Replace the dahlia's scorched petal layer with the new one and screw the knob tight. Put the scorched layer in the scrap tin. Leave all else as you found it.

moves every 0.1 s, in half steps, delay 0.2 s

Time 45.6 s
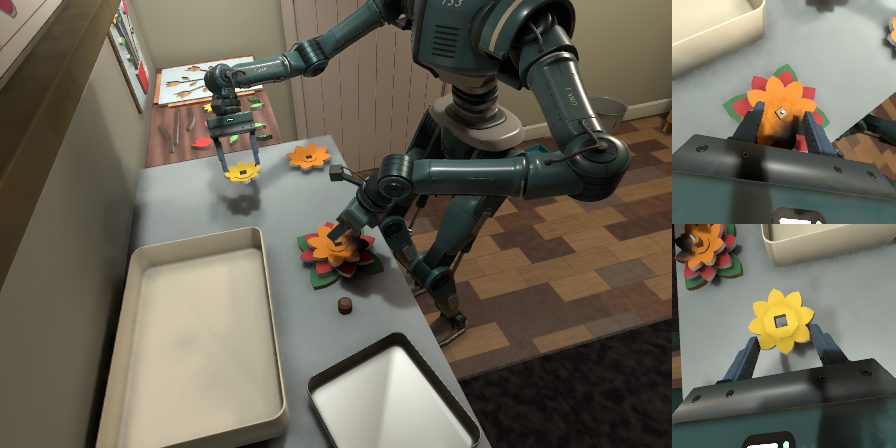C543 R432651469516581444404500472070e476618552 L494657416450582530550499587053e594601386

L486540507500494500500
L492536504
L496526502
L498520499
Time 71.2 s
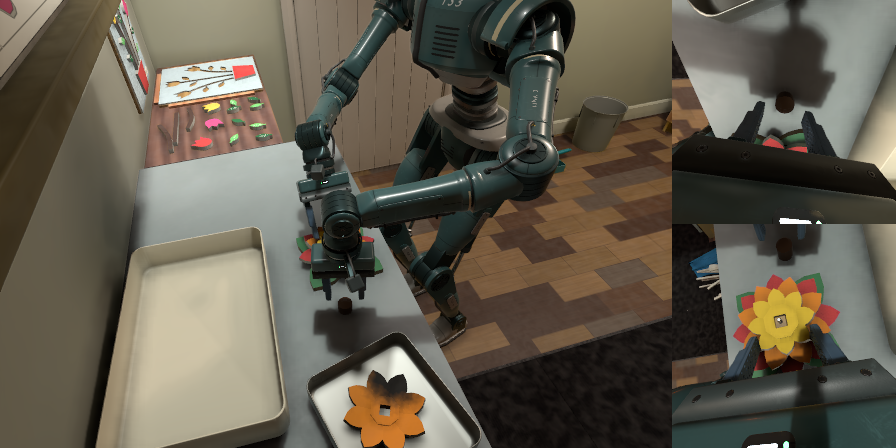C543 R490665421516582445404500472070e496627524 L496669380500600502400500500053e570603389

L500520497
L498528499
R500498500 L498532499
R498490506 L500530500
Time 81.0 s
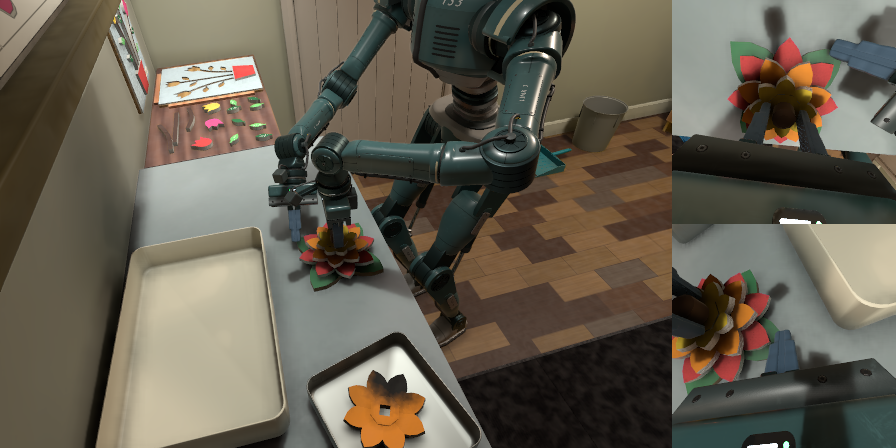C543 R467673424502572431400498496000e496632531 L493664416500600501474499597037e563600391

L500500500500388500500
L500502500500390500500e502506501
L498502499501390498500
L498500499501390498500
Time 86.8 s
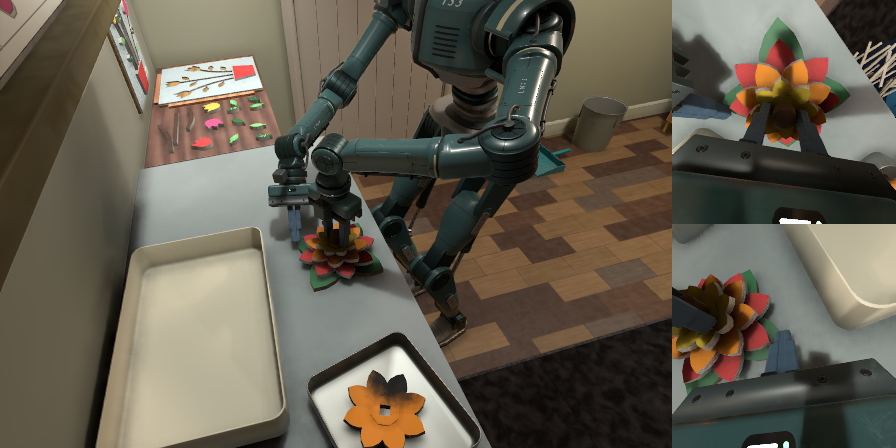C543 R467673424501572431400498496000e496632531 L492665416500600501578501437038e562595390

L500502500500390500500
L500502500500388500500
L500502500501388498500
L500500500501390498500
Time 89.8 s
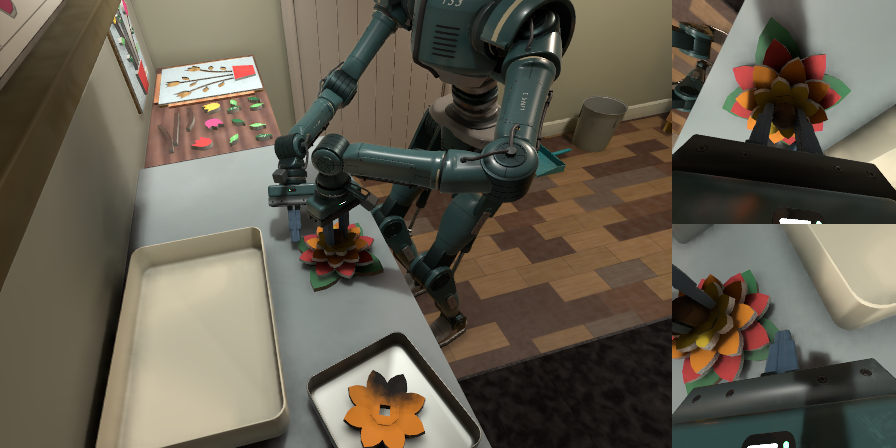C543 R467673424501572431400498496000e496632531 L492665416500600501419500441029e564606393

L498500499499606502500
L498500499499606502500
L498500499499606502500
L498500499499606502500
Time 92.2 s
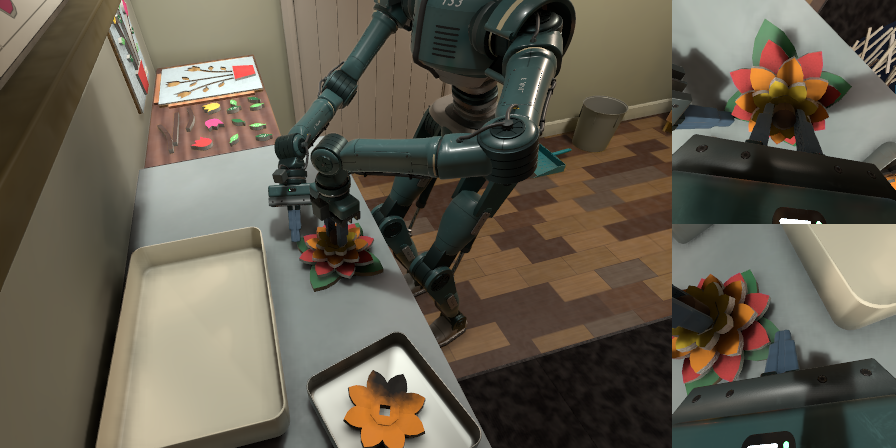C543 R467673424501572431400498496000e496632531 L493665416500600501553501415029e561594390

L499500502500566500509
L500500500502526501500
L500502497502498501500
L498502499500478500500
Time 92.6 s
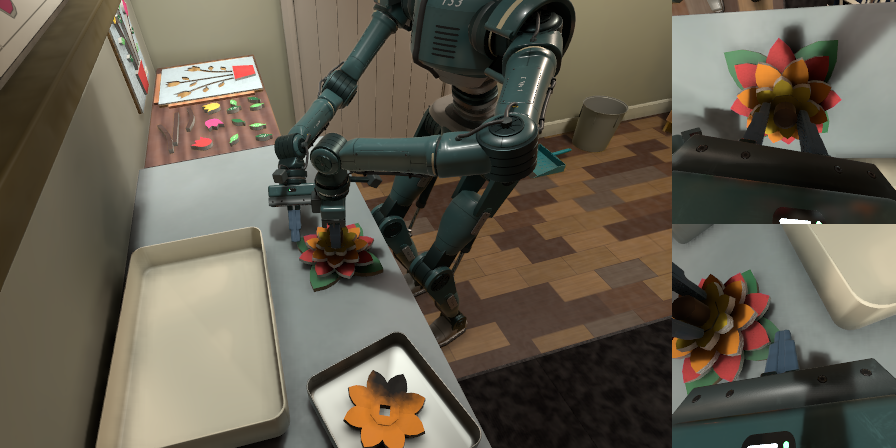C543 R467673424501572431400498496000e496632531 L492665416500600501497501400038e561594390

L500502500500442500500
L500500500500406500500
L501500498500392500500e500500500
L500500500501390498500
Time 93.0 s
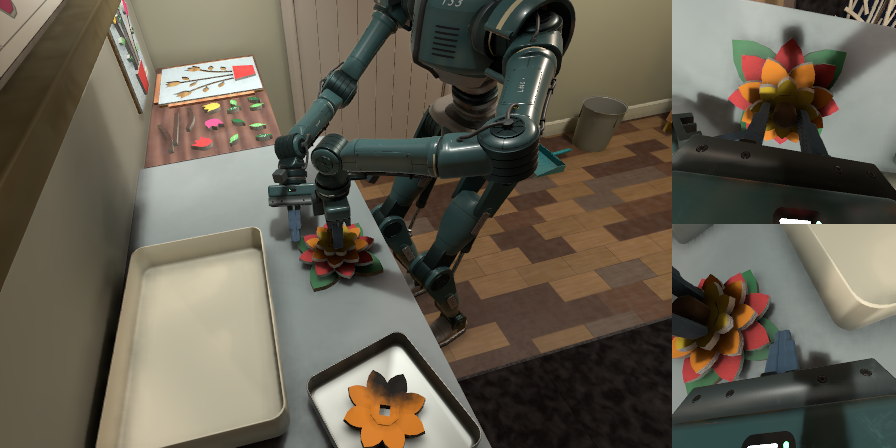C543 R467673424501572431400498496000e496632531 L492665416499600501527501404038e561594390

L500500500501388498500
L500502500500388500500
L498502499500390500500
L498502499500390500500
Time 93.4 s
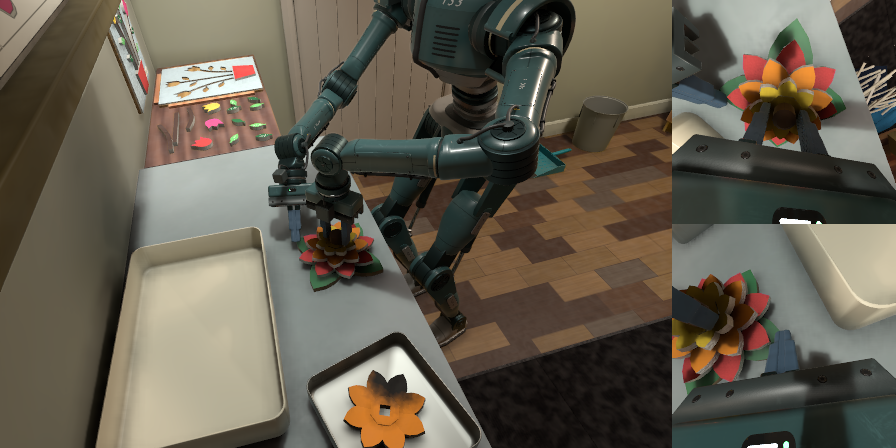C543 R467673424501572431400498496000e496632531 L492665416500600501590501455038e562595390

L500500500500388500500
L500500500500388500500
L501502498500390500500e503504500
L500502500500390500500
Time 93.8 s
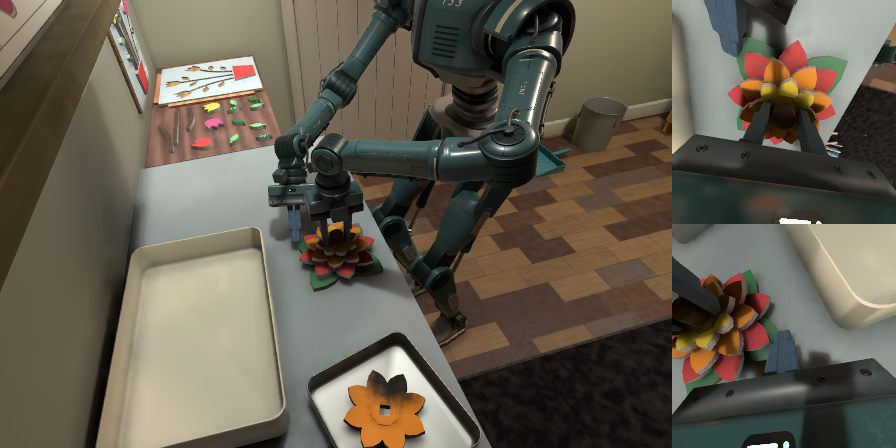C543 R467673424501572431400498496000e496632531 L492665416499600501593500537038e562597391

L498500499500388500500
L498500499503388500500
L500500500502390501500
L500502500500390500500
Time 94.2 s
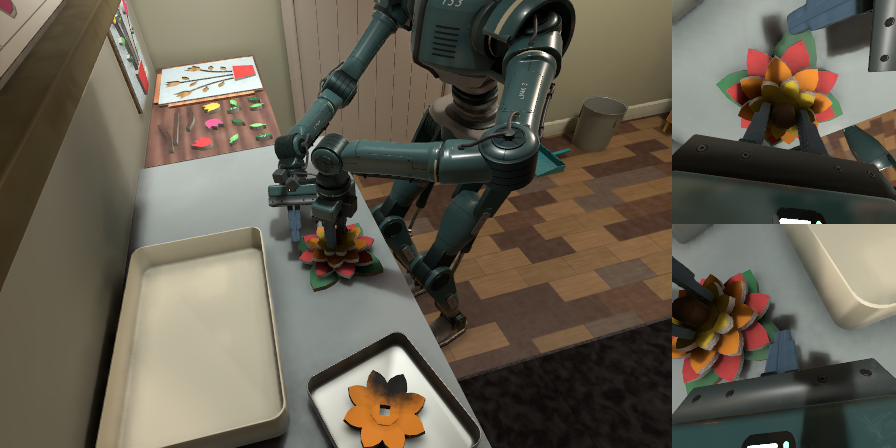C543 R467673424501572431400498496000e496632531 L492665416499600501535500594038e562598391

L500502500501390498500
L500500500501388498500e499502502
L498500499500388500500
L498500499500390500500
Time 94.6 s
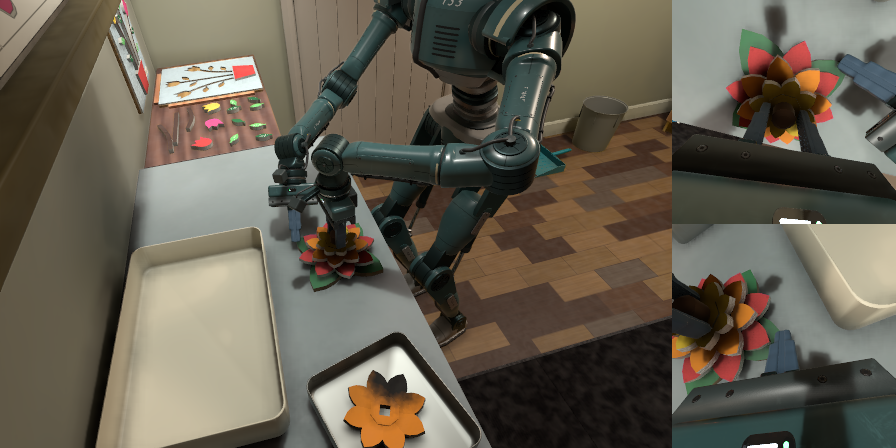C543 R467673424501572431400498496000e496632531 L492665416499600501454499589038e563601391

L500502500501390498500
L500500500501388498500
L500502500500388500500
L500502500500390500500
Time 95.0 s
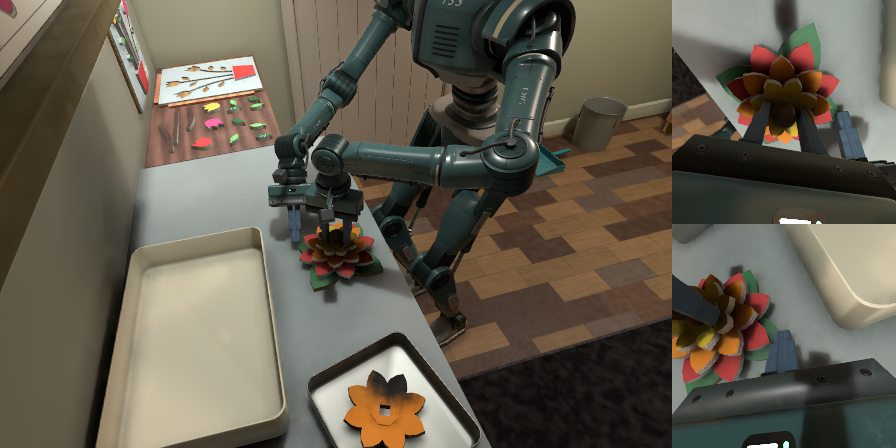C543 R467673424501572431400498496000e496632531 L492665416499600501403499525038e563602392

L500502500501390498500
L498500499501396498488
L498500499500426500500
L500500500500460500500
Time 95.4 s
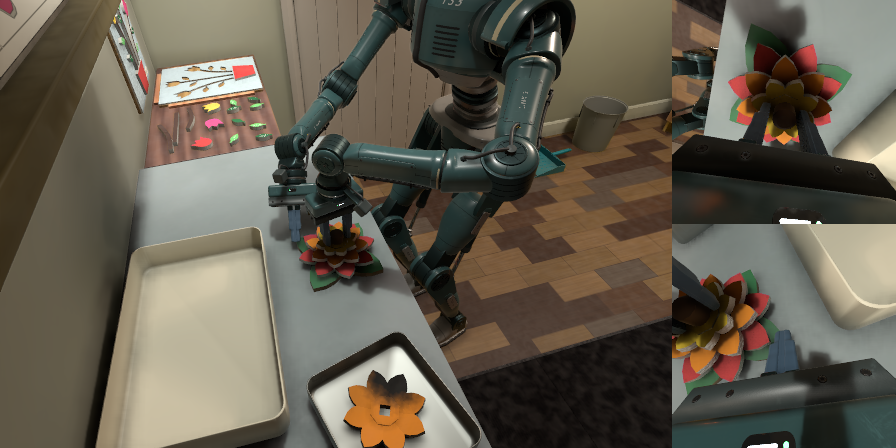C543 R467673424501572431400498496000e496632531 L492665416499600501416500445038e564605392

L500500500500484500500e497494497
hold
hold
hold
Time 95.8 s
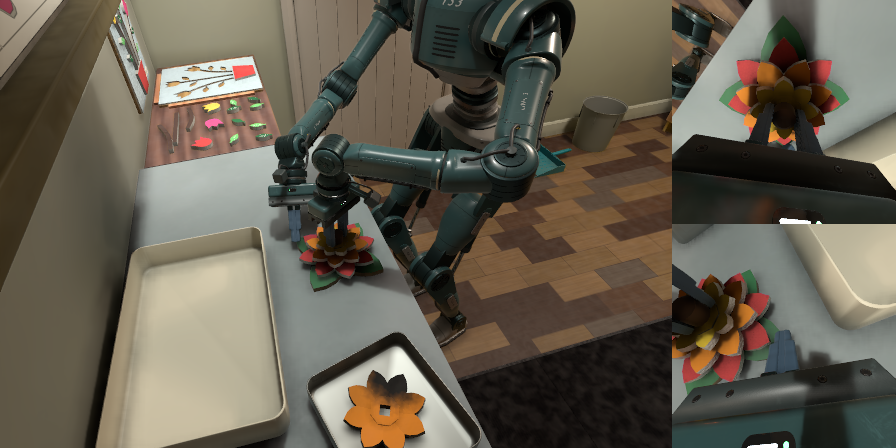C543 R467673424501572431400498496000e496632531 L492665416499600501434500424029e564606392

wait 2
L500500500500544500500
L500500500500588500500
L498500499500604500500
L498500499499606502500
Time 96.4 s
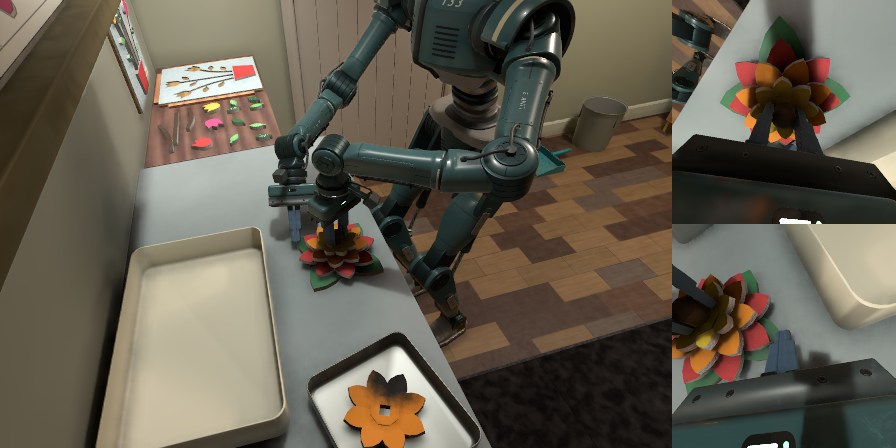C543 R467673424501572431400498496000e496632531 L492665416499600501425500434029e564605392

L500500500499606502500
L500500500499606502500
L497500500499606502500
L497500500499606502500
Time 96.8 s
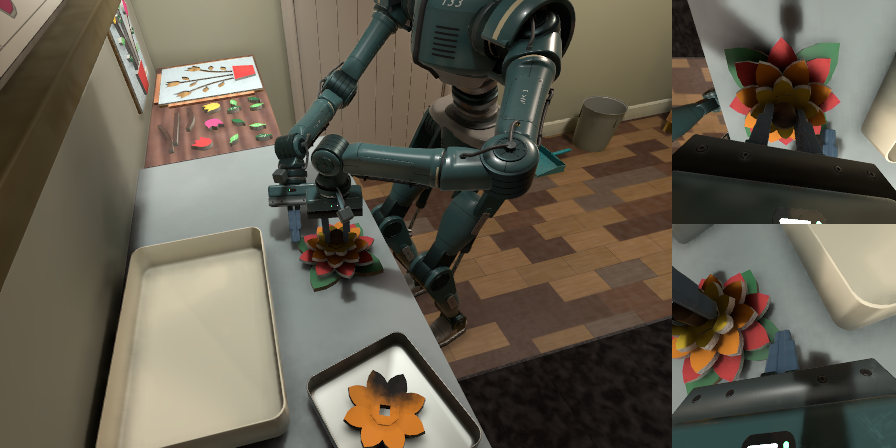C543 R467673424502572431400498496000e496632531 L493665416500600501400500507029e564603392

L497500500499606502500
L498500499500606503500
L498500499500606503500
L497500500500606503500
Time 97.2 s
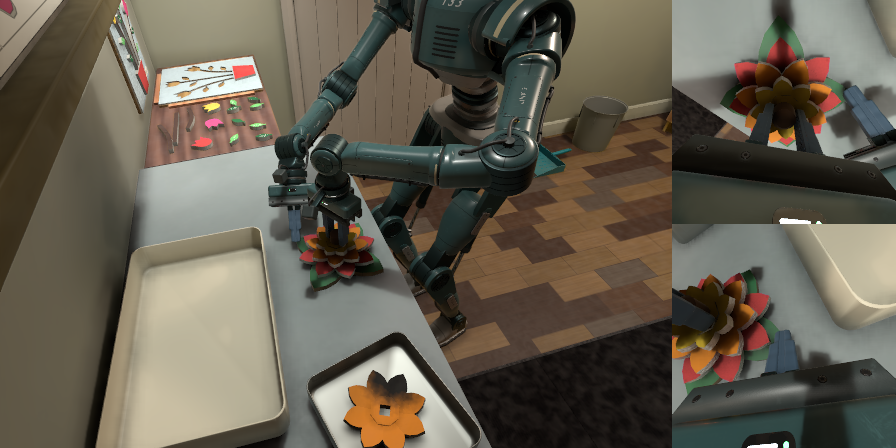C543 R467673424501572431400498496000e496632531 L493665416500600501435500576029e563601391

L497500500500604503500e497486497
L497500500500604503500
L497500500500606503500
L500500500502606501500
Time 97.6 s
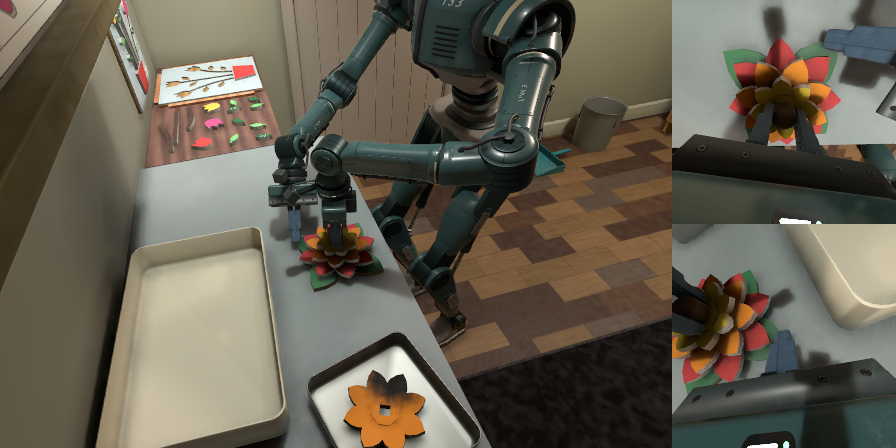C543 R467673424501572431400498496000e496632531 L493665416500600501509499600029e562599391

L499500502502606501500
L499500502502606501500
L497500500502606501500
L498500499502606501500
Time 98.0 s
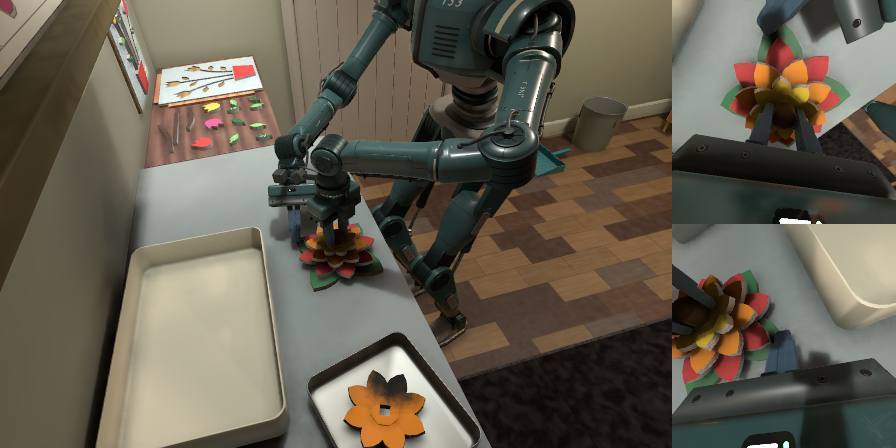C543 R467673424501572431400498496000e496632531 L492665416500600500578500563029e562597391

L500500500502606501500
L500500500502606501500
L499500502502606501500
L499500502502606501500
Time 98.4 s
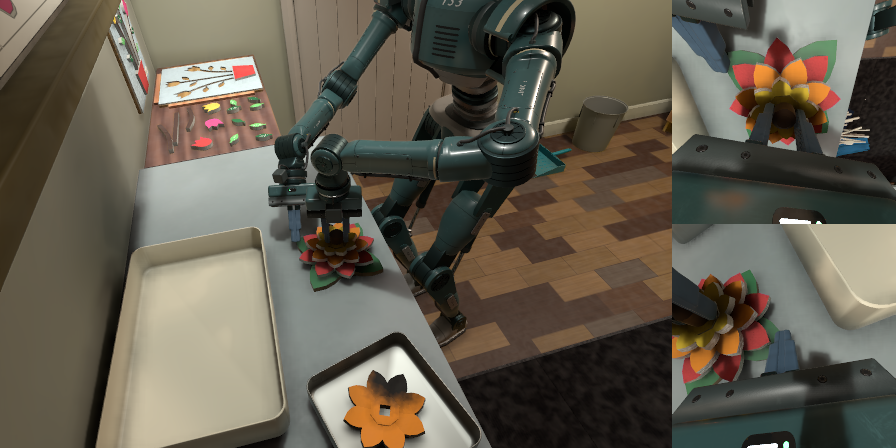C543 R467673424501572431400498496000e496632531 L492665416500600500599500488029e562596390

L497500500502606501500e498490499
L498500499502606501500
L498500499502606501500
L500500500502598501510
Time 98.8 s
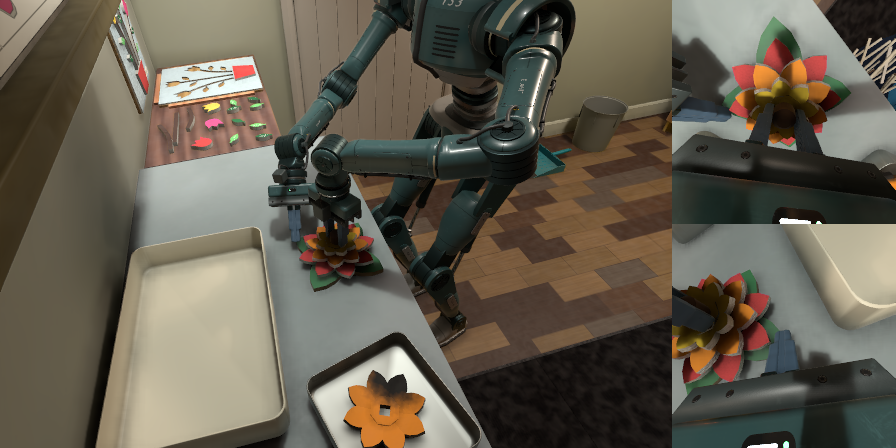C543 R467673424501572431400498496000e496632531 L492665416500600500561500421029e561595390

L500500500500564500509
L500500500500528500500
L498502499500500500500
L498502499502476501500
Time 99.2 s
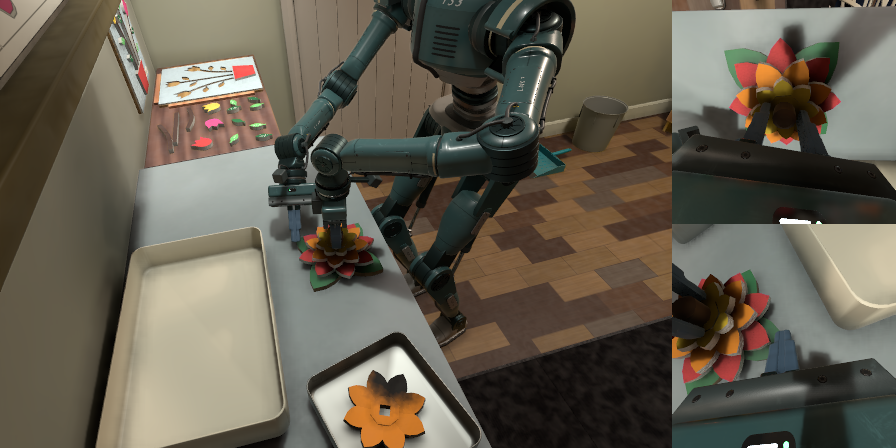C543 R467673424501572431400498496000e496632531 L492665416500600501498501400038e561593390

L500502500500442500500
L500500500500410500500
L500500500500394500500e500500500
L501502498501392498500
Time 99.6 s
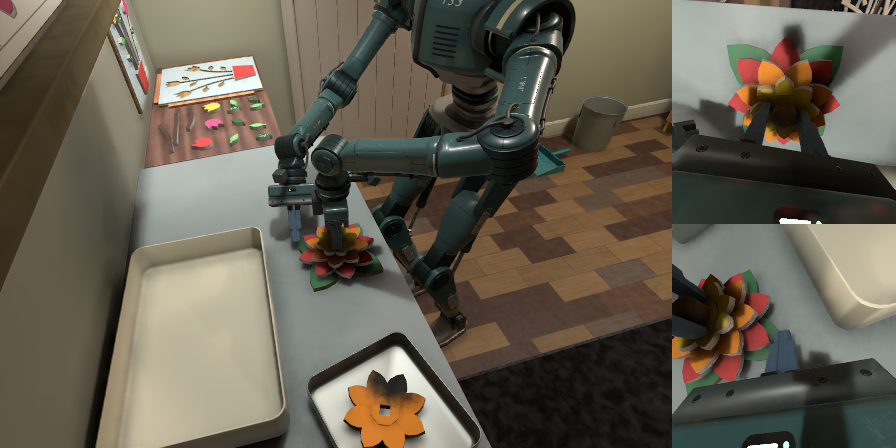C543 R467673424501572431400498496000e496632531 L492665416499600501517501401038e561594390

L500500500501392498500
L500502500500392500500
L498500499500392500500
L500500500500392500500
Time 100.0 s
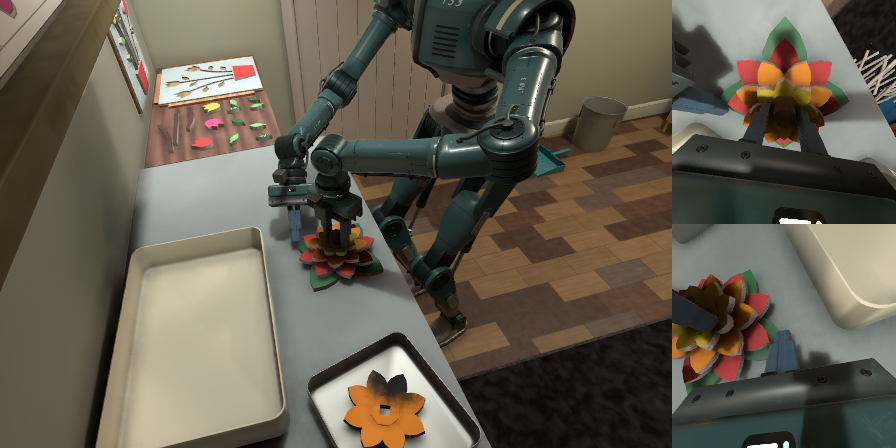C543 R467673424501572431400498496000e496632531 L492665416500600501583501444038e561595390

L500502500500392500500
L500502500500392500500
L498500499500392500500
L498500499500392500500e500502500
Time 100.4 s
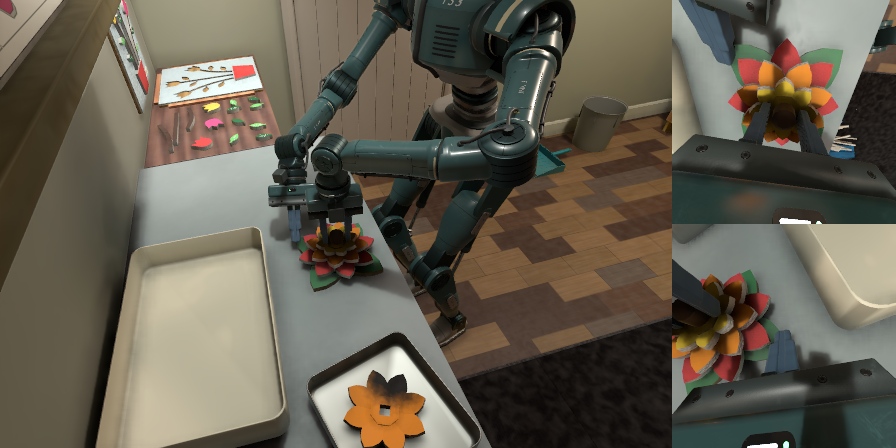C543 R467673424501572431400498496000e496632531 L492665416500600501598500522038e562597391

L500500500500392500500
L500500500500392500500
L501502498500392500500
L498502499500392500500
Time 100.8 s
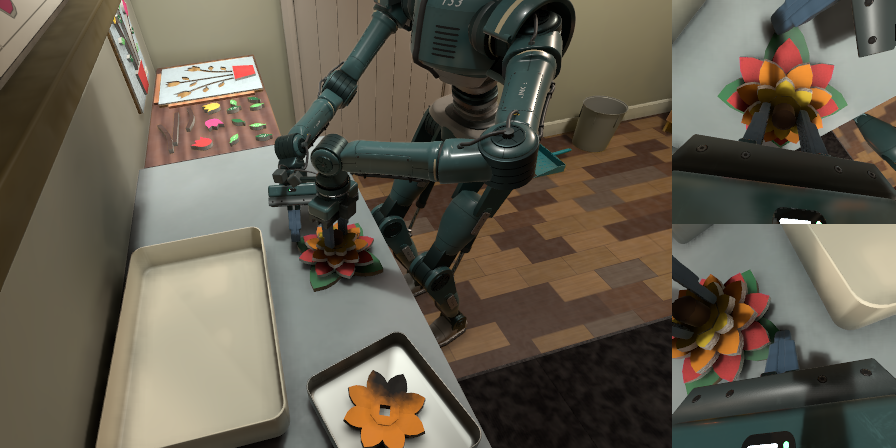C543 R467673424501572431400498496000e496632531 L492665416500600501551500586038e562598391

L500502500500392500500
L500500500500392500500
L500500500500392500500
L498500499500392500500e502504501
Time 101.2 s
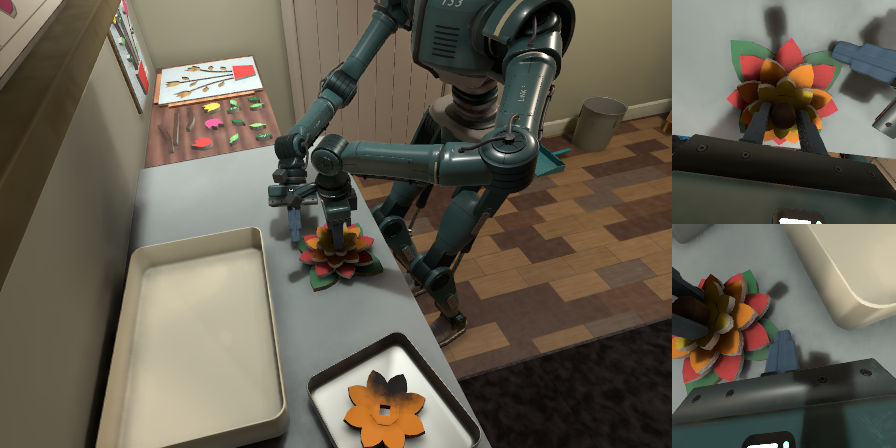C543 R467673424501572431400498496000e496632531 L492665416500600500472499596038e563600391

L498500499500392500500
L500502500500392500500
L500502500501392498500
L500500500502398501487
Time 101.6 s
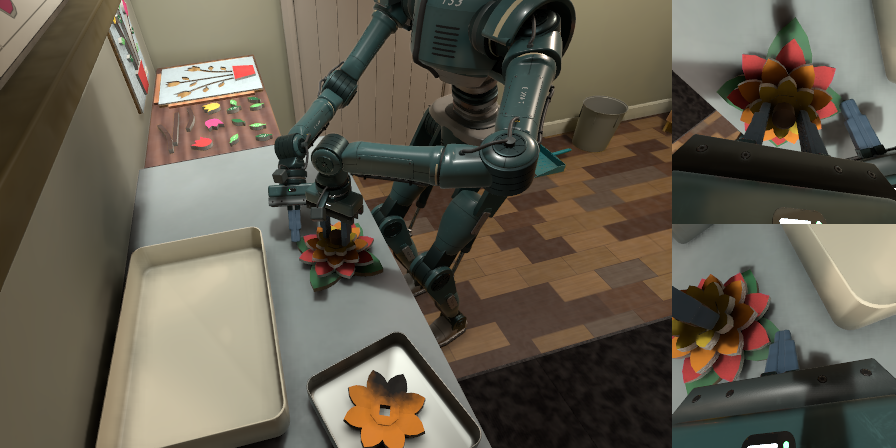C543 R467673424501572431400498496000e496632531 L492665416499600500411499545038e563602392

L500500500500428500500
L500502500500462500500
L498500499500484500500
hold
